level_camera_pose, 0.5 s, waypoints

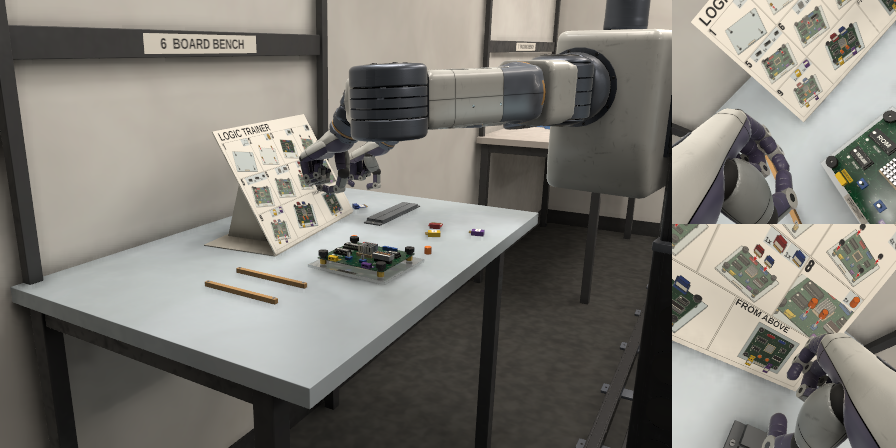R 63 347 1584, -1 100 1, -81 -2 59, 23, tips 16 21 106, 17 73 108, 6 44 74, -10 40 66, -22 39 60. L -16 272 1184, 1 100 -1, 75 -1 -66, 0, tips 17 -40 106, 19 -51 108, 7 -44 68, -10 -41 60, -22 -40 54. Base. Camera 433, 0 27 96, 100 0 0
R516587646499600501419498559023t500500500i500500500m500500500r500500500l500500500 L496568546501600499575499434000t500500500i500500500m500500500r500500500l500500500 B500500500

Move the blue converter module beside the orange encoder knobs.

R516591674499600502460498591023t499500499 Lt501499499i501502499r500500499
